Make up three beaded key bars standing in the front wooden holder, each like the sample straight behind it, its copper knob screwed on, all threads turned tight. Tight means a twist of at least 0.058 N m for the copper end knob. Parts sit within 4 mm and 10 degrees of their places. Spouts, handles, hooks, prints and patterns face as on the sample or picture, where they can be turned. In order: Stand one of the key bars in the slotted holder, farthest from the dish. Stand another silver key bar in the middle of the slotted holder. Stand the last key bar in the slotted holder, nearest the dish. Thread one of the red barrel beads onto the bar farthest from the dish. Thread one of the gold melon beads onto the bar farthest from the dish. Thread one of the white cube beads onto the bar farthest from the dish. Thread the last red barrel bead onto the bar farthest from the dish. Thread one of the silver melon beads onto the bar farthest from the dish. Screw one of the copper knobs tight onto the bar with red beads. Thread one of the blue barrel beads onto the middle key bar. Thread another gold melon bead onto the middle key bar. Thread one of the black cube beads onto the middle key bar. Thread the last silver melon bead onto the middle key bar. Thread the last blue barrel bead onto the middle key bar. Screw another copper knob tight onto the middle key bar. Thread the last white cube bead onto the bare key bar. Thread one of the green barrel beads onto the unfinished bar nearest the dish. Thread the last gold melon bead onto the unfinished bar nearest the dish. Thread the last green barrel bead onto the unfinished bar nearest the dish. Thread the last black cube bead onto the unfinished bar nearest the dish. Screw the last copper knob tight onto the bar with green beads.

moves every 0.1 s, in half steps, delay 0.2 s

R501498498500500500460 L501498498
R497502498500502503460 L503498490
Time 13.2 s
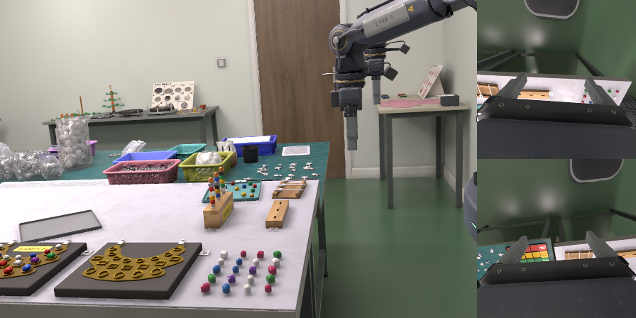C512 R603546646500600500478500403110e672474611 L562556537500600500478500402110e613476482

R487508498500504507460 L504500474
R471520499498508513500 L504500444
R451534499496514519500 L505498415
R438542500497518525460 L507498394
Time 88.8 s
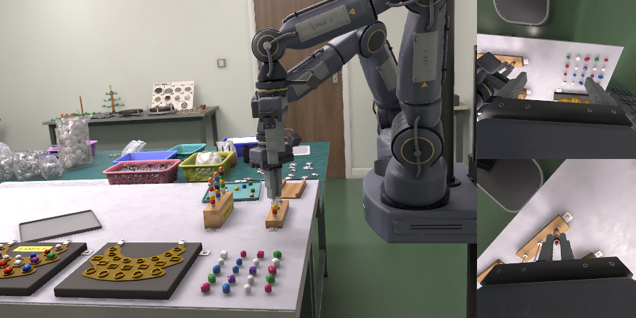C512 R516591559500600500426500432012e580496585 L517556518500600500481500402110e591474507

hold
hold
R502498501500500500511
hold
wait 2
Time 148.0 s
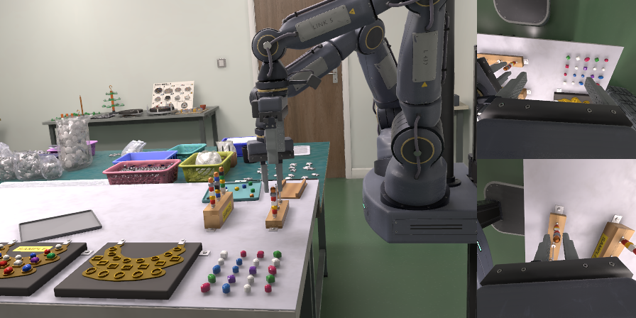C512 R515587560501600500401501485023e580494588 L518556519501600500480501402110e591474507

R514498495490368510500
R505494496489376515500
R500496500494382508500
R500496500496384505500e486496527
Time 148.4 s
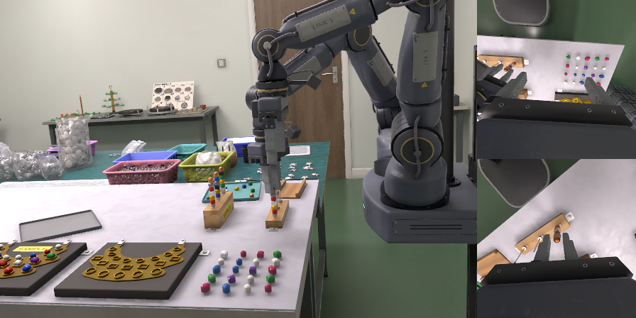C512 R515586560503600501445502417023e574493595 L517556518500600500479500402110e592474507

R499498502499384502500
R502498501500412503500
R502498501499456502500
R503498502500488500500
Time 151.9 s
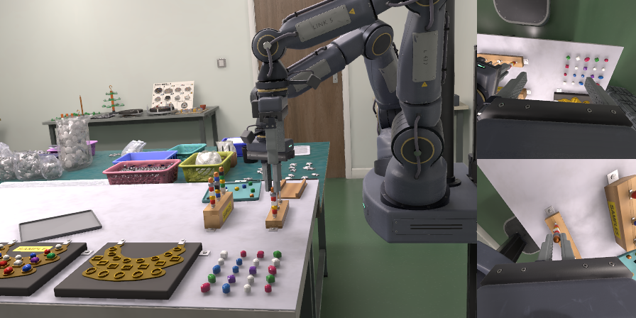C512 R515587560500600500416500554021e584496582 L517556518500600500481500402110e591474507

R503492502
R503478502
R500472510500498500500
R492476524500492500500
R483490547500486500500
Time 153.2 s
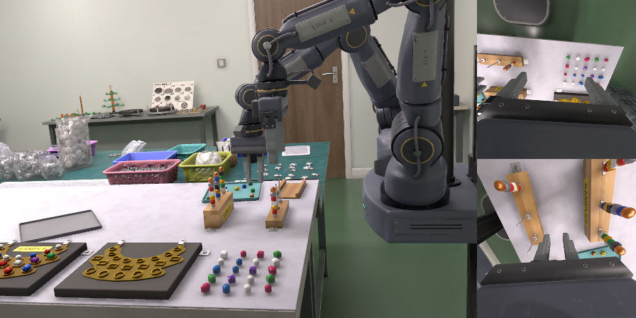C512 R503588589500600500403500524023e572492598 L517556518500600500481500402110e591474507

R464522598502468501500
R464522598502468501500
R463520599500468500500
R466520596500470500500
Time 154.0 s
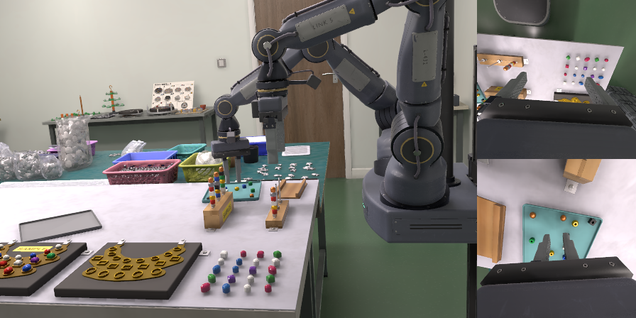C512 R487597630500600500403500478023e554498623 L517556518500600500481500402110e591474507

R483510552502484501500
R493504527502492501500
R497500510499496502500
hold
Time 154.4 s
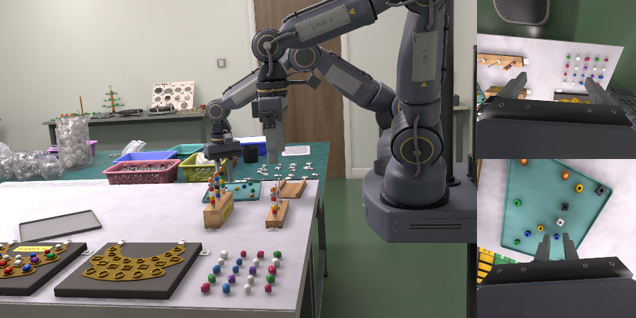C512 R480601646501600500408501461023e548505633 L517556518500600500481500402110e592474507

hold
hold
hold
R502504501
R502510501
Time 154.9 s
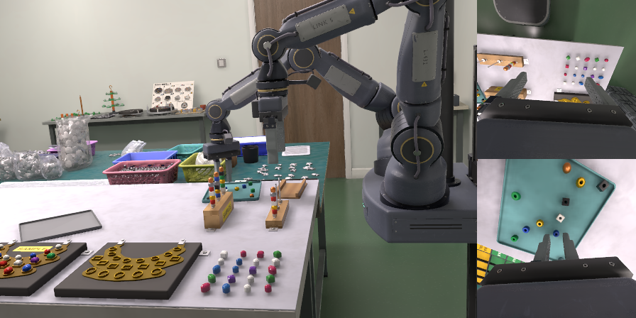C512 R480601647500600499409500459023e548505635 L517556518500600500481500402110e592474507

R503520500
R504526501
R504522501
R502514501
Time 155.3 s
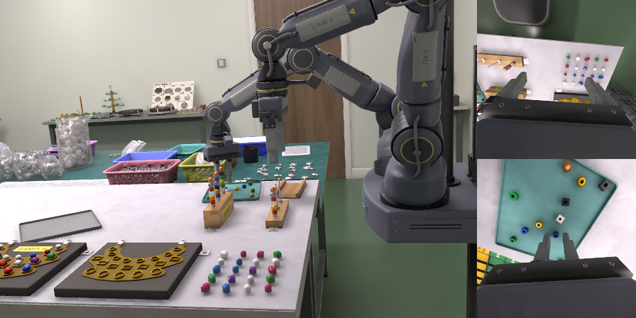C512 R480604647500600500409500459023e547506634 L517556518500600500481500402110e591474507

R502506501
hold
hold
R503498500500500500477
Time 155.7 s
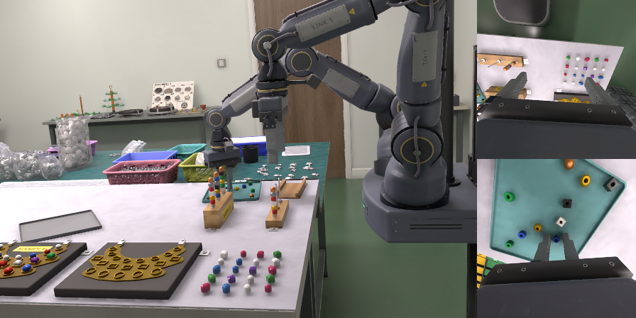C512 R480607647500600500409500459023e546508635 L517556518500600500481500402110e591474507

hold
hold
hold
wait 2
R502496501
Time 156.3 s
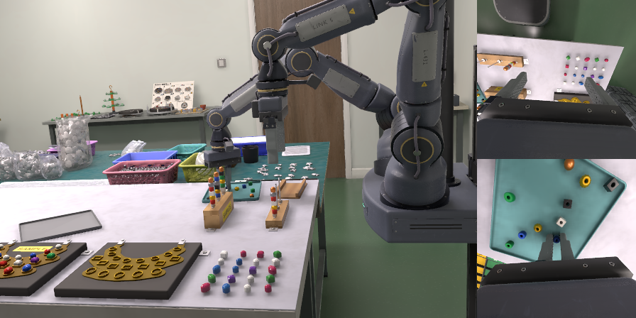C512 R480607647500600500409500459013e546508634 L517556518500600500481500402110e592474507

R502484501
R503472500
R508462489500496500500
R516460474500492500500e518474478
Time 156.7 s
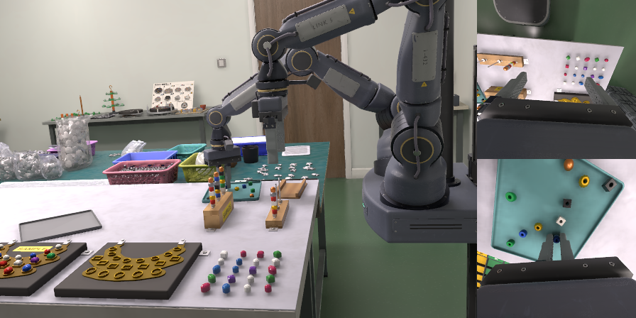C512 R480605647500600499409500459012e546507635 L517556518500600500481500402110e592474507

R529460449500484500500e529464467
R540466428500478500500e536460464
R545468417501474498500e540458465
R546468412501472498500
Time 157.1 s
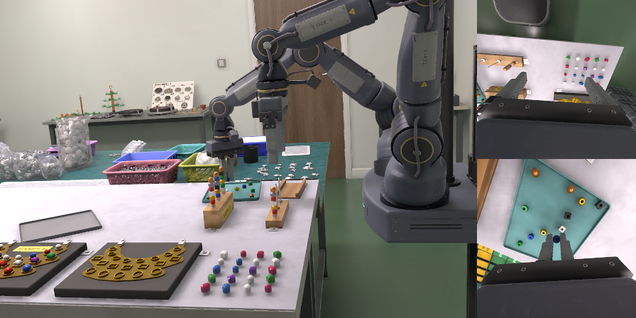C512 R484597639500600500413500452012e551501631 L517556518500600500481500402110e592474507

R548468409500472500500
R550468410500472500500
R550466410500472500500
R548466409498472499500
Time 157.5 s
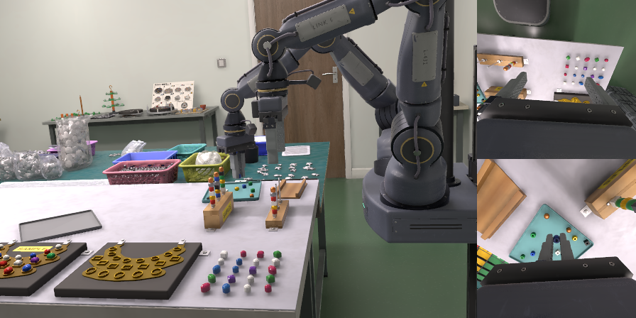C512 R494591621500600500424500435012e560492623 L517556518500600500481500402110e591474507

R548468409498472499500
R550472410500472500500
R550480410500472500500
R551488409500472500500
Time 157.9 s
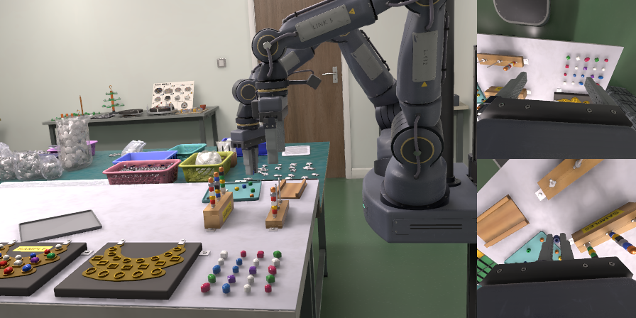C512 R504584601500600500439500421012e569486617 L517556518500600500481500402110e591474507

R549496412500472500500
R543498420498474499500
R534498438498480499500
R522498462500488500500
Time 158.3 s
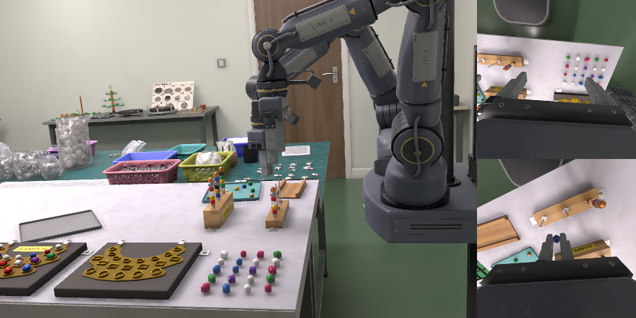C512 R514582582500600501457500410012e575484611 L517556518500600500481500402110e591474507

R510498483
hold
hold
hold
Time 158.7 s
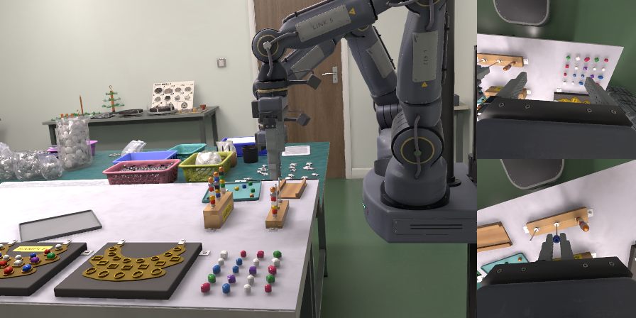C512 R518582574500600501464501407012e577484607 L517556518500600500481500402110e591474507

R503504502
R503508502
R503510502
R502514501
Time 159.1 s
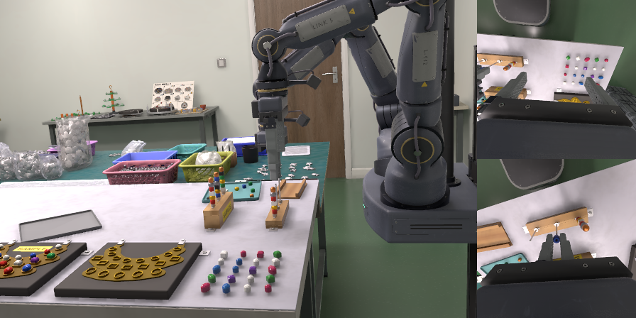C512 R518583575500600500464501407012e577484607 L517556518500600500481500402110e591474507

R503518502
R503522502
R502532501
R502544501
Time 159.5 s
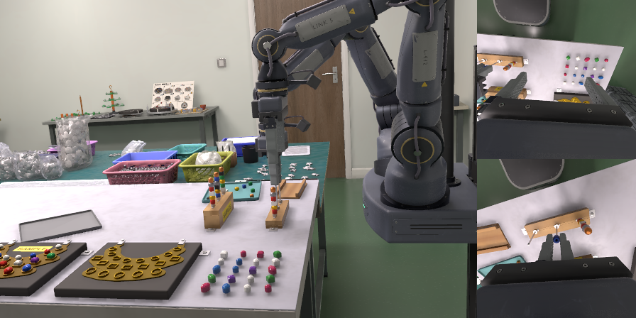C512 R518586575500600501464501407012e576485606 L517556518500600500481500402110e591474507

R502552501
R502550501
R503538502
R503522502
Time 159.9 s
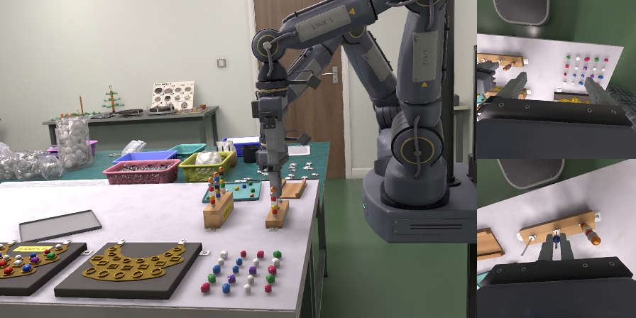C512 R518596575500600501464501407012e573488604 L517556518500600500481500402110e591474507

hold
hold
R502498501
hold
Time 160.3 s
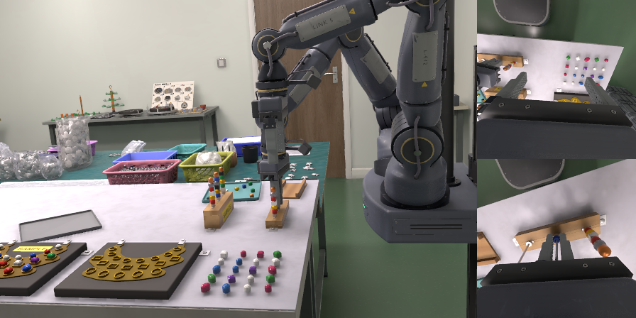C512 R518601575500600500464501407012e570491603 L517556518500600500481500402110e591474507

R502498501499500502510
hold
hold
hold
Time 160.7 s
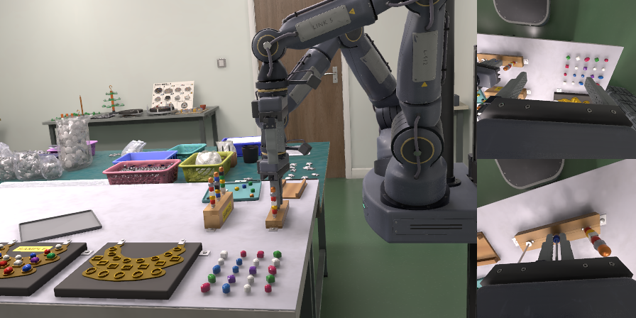C512 R518601575500600500464500407012e570491603 L517556518500600500481500402110e591474507

R502496501
R502484501
R502468501
R500442503
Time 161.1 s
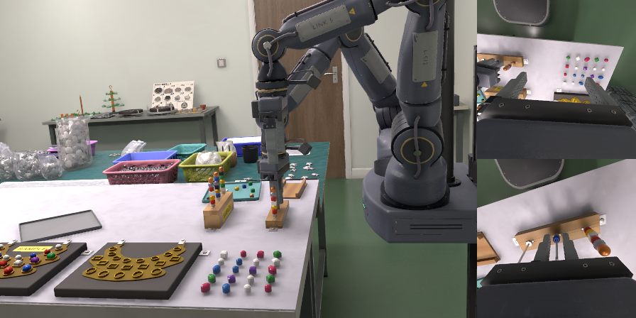C512 R518600575500600500464500407022e570490603 L517556518500600500481500402110e591474507

R499422509500498500500
R492426529500494500500
R483446552500490500500
R471470578500486500500
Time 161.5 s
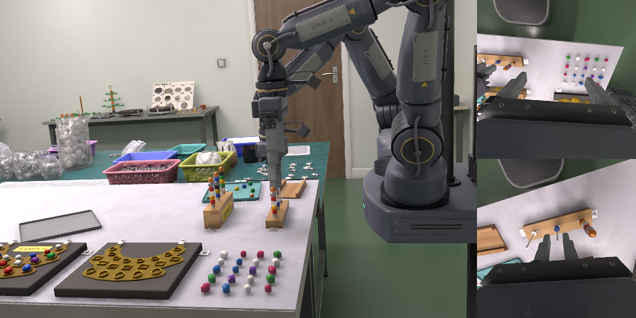C512 R517587576500600500465500406022e575486606 L517556518500600500481500402110e591474507

R465492593500484500500e483498544
R463508599501482498500
R464518598500482500500
R466526596500484500500
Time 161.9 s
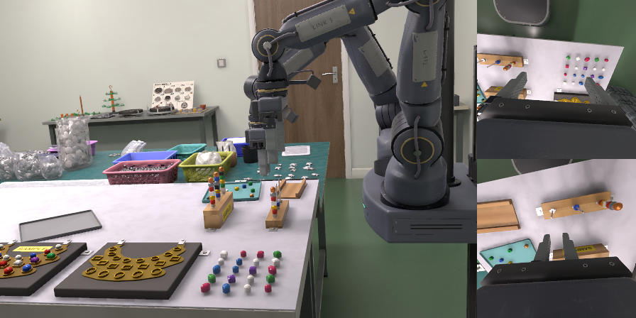C512 R511583593500600500475500403022e574483616 L517556518500600500481500402110e591474507

R464534598500484500500
R464536595500482500500
R466536596502482501500
R466536596502482501500
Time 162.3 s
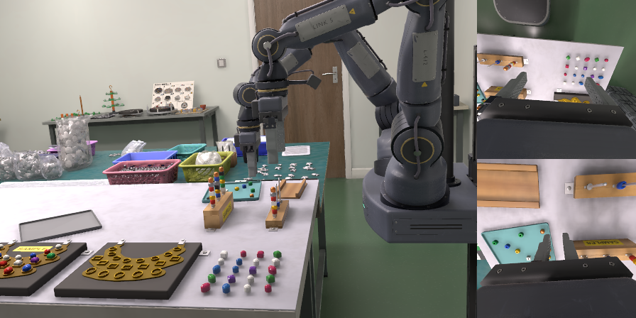C512 R502589613501600500488500401022e567486626 L517556518500600500481500402110e591474507

R466536596500484500500
R466534592499484502500
R469530584499484502500
R477522562502488501500
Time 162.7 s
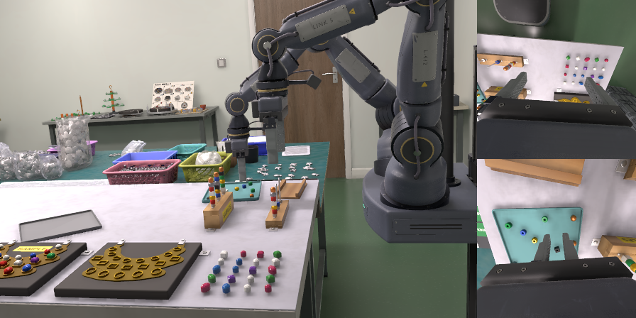C512 R494597633501600500501500400022e559492636 L517556518500600500481500402110e591474507

R485514541502494501500
R494504515
R499500504
R503500500500500500500
